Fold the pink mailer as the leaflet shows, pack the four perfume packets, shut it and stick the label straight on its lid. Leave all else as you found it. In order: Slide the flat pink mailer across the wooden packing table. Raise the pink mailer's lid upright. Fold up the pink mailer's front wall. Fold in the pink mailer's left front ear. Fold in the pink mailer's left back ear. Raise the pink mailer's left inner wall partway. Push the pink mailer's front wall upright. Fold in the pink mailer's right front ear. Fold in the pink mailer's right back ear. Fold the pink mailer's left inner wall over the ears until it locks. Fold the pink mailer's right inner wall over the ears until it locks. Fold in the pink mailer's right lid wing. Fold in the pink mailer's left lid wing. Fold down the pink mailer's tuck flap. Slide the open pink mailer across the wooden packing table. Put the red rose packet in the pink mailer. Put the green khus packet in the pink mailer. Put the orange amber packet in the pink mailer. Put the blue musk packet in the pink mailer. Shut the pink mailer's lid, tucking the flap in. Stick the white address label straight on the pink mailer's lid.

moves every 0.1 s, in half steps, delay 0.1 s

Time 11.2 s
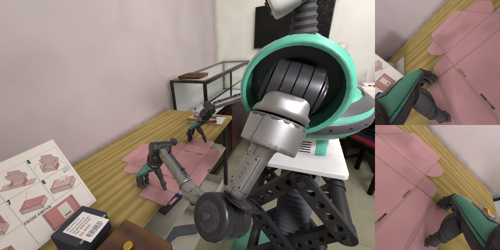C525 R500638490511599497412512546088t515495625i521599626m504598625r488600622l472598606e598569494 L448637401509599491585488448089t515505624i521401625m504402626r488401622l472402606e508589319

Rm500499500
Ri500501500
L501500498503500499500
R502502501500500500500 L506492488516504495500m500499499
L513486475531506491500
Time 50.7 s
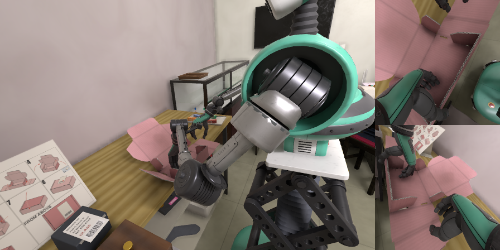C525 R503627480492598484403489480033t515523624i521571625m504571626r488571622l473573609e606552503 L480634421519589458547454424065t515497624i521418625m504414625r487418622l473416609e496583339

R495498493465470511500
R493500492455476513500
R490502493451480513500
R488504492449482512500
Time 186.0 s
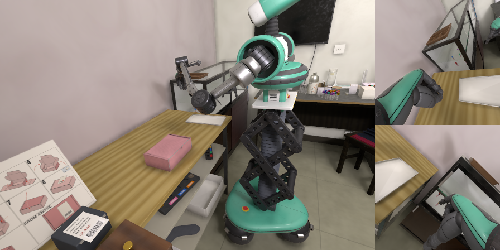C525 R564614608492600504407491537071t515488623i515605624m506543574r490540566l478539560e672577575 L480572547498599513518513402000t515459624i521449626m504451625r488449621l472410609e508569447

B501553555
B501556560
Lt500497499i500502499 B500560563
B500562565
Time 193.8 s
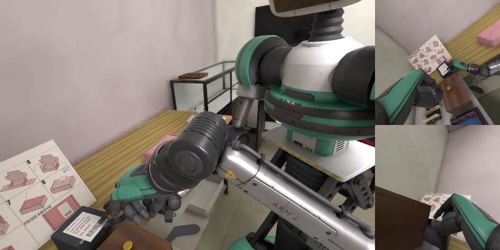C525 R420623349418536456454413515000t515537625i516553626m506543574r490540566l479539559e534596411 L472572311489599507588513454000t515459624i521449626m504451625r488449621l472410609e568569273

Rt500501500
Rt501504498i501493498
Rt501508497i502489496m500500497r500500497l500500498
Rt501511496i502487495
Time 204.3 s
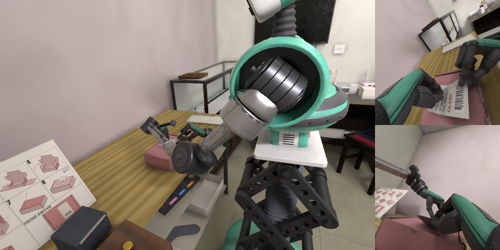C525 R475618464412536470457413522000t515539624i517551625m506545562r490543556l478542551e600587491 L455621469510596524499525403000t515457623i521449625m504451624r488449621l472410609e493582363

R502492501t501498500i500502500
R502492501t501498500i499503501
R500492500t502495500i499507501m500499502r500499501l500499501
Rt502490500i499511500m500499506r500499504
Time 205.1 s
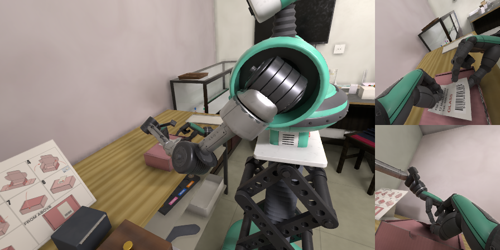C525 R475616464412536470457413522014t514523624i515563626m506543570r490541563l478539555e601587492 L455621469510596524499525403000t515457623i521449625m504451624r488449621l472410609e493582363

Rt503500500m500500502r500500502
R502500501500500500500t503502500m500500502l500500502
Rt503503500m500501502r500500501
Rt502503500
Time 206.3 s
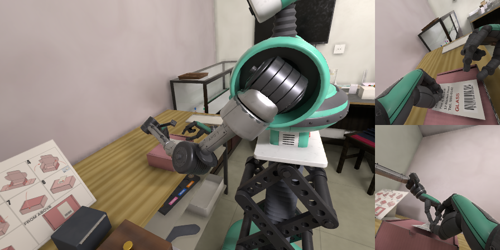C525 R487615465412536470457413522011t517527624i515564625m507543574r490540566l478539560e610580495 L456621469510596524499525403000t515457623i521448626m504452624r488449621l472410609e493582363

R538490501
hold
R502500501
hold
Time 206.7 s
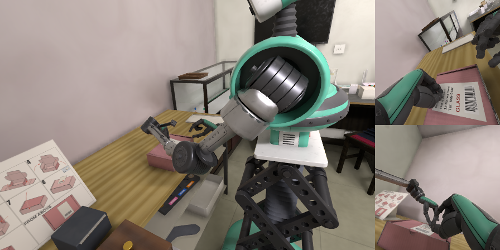C525 R493613465412536470457413522008t515530624i515564625m507543574r490540566l478539560e614577497 L456621469510596524499525403000t515457623i521448626m504452624r488449621l472410609e493582363

hold
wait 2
R496500503
hold
hold
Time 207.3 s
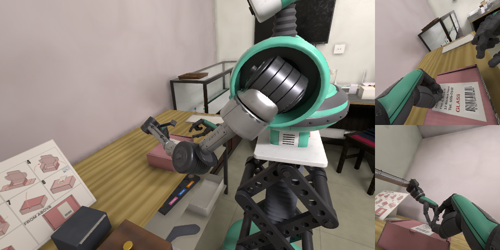C525 R493613465412536470457413522008t515530624i515564625m507543574r490540566l478539560e614577497 L456621469510596524499525403000t515457623i521448626m504452624r488449621l472410609e493582363

R502500501t500498500i500501500 L499506497
R513494502t500493500i500507500 L511490492
R527488500t500489500i500511500 L526474484498496499500
R548478498 L546474476500494500500
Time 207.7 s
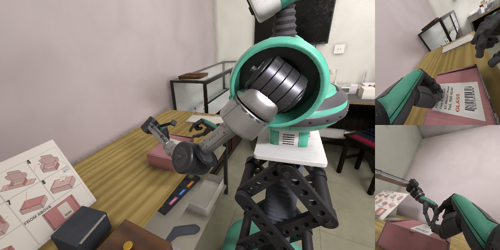C525 R495612466412536470457413522015t515526624i515568625m507543574r490540566l478539560e616575498 L457620468510597524500524403000t515457623i521448626m504451625r488449621l472410609e493583360

R560472497 L555492472500494500500
R541480499 L540518480
R513494500 L513532493
R499500502 L500526500501500498500
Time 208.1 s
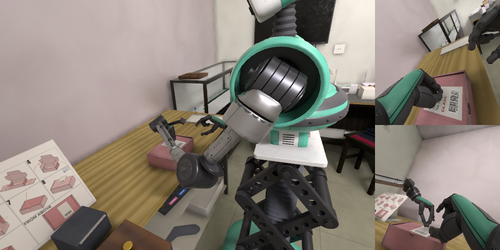C525 R504608465412536470457413522025t515519624i515575625m507543574r490540566l478539560e621568500 L466620463509597524503524403000t515457623i521448626m504451625r488449621l472410609e497587354

L500506500
L508486493t501499500i500504499m500499501
L519470489t501495498i500506498
L533476483t501491497i499508497m500502499
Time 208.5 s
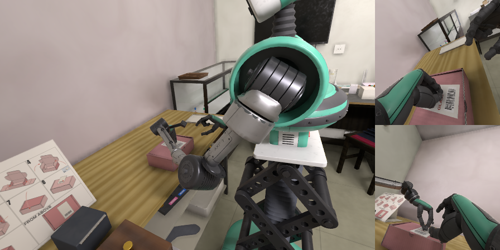C525 R504608466412536470457413522025t515519624i515575625m507543574r490540566l478539560e621568500 L467620463510596525503524403000t515458624i521448626m504451625r488449621l472410609e497587352

L543498477
L531520484
L512530495
L502522501
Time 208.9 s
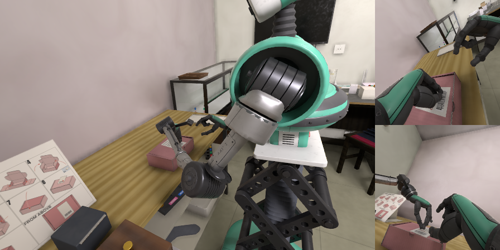C525 R504608465412536470457413522025t515519624i515575625m507543574r490540566l478539560e621568500 L474621459510596525503524403000t514457623i521449626m504451625r488449621l472410609e500590347

L497504501t501498500i500503499m500499500
L489484503t501497499i500504499m500499501
L476468512t502492498i500507498m500501500
L456472525t502490496i499508497
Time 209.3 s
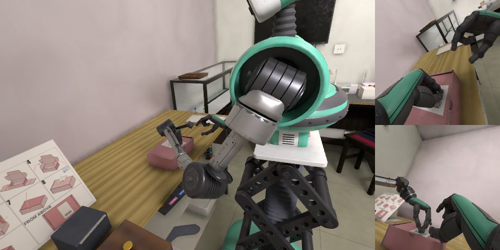C525 R504608465412536470457413522025t515519624i515575625m507543574r490540566l478539560e621568500 L472620460510596525503524403000t515458624i521448626m504450625r488449621l472410609e499589349

L438490533t501492497i499507497
L433500535t501493497i499506497
L440506530t502491497i500507497m501502499
R500500500 L464520518
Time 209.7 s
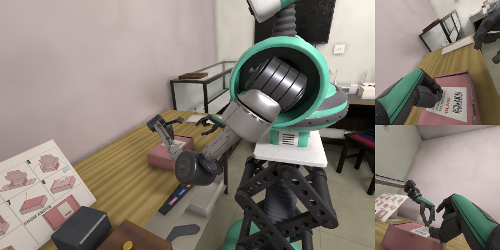C525 R504608466412536470457413522025t515519624i515575625m507543574r490540566l478539560e621568500 L460618467510596524503524403000t514457623i521449626m504451625r488449621l472410609e494583360

L488530505
L500524500t501499500i499503499m500500499
Li499503499m500499500
Lt501497499i499505499m500500501
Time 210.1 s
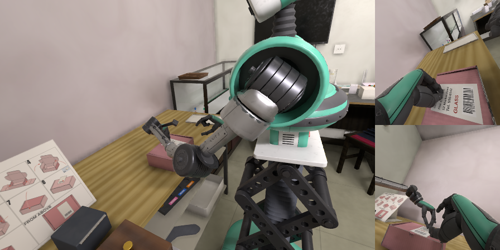C525 R504608465412536470457413522025t515519624i515575625m507543574r490540566l478539560e621568500 L457621468510596525503525403000t515456623i521448626m504451624r488449621l472410609e494583362

Lt501493497i499508497m500502500
Lt501492497i499509497
hold
L501504494i499507497
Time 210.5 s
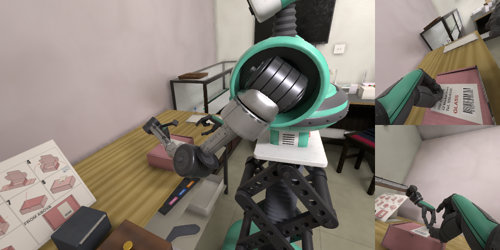C525 R504608465412536470457413522025t515519624i515575625m507543574r490540566l478539560e621568500 L457621468509596525503525403000t515457623i521449626m504451624r488449621l472410609e494583361

L497474485t501500499i500499500m500495501r500494501l500503501
L492440471t501514501i500486501m500488501r499486501l501508501
L486426452t500524501i501480500m500475502r499479500l501510501
L483436433t500522501i500481499m500483500r500486500l501508499
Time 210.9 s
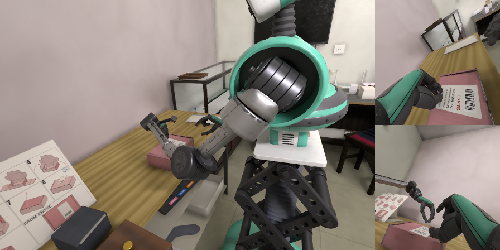C525 R504608466412536470457413522025t515519624i515575625m507543574r490540566l478539560e621568500 L455612463509596525503525403017t515469624i522437627m504437626r487435622l472418610e492582356

L480442425i499488499m500488499r501494499l500504499
L480446425m500495499r501494500
L480448425i500498500
L482452430
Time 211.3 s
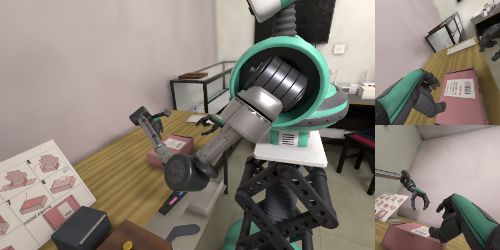C525 R504608466412536470457413522025t515519624i515575625m507543574r490540566l478539560e621568500 L451600446510596525503525403041t515481624i521425626m504425625r488425622l472422609e489580343

L489468456
hold
hold
L499500502
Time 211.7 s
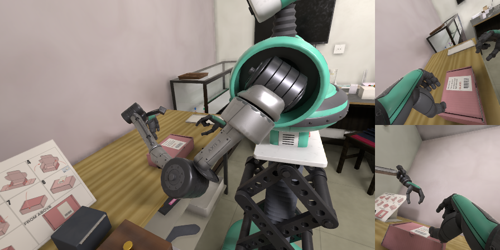C525 R504608465412536470457413522025t515519624i515575625m507543574r490540566l478539560e621568500 L450596441510596525503525403042t515481624i521425626m504425625r488424622l472422609e489579339

hold
L500500500499500502500
hold
hold
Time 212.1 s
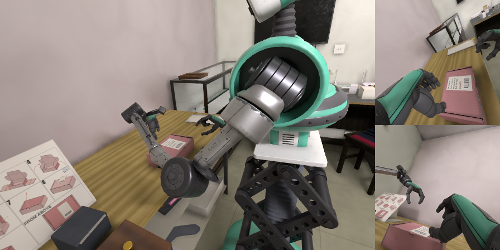C525 R504608465412536470457413522025t515519624i515575625m507543574r490540566l478539560e621568500 L450596441509597524503524403042t515481624i521425626m504425625r488424622l472422609e489579339

hold
hold
hold
hold
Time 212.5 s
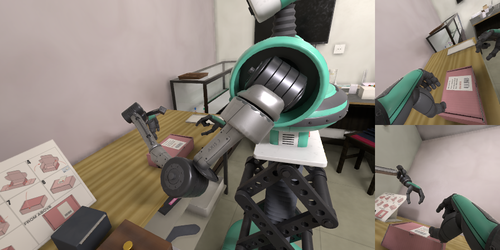C525 R504608466412536470457413522025t515519624i515575625m507543574r490540566l478539560e621568500 L450596441509597524503524403042t515481624i521425626m504425625r488424622l472422609e489579339

hold
hold
hold
hold
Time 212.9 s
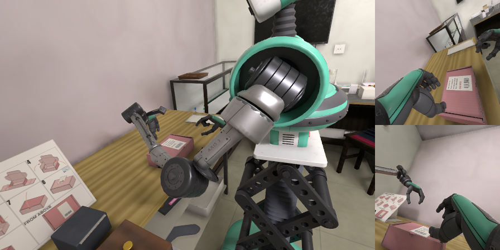C525 R504608466412536470457413522025t515519624i515575625m507543574r490540566l478539560e621568500 L450596441509597524503524403042t515481624i521425626m504425625r488424622l472422609e489579339

done
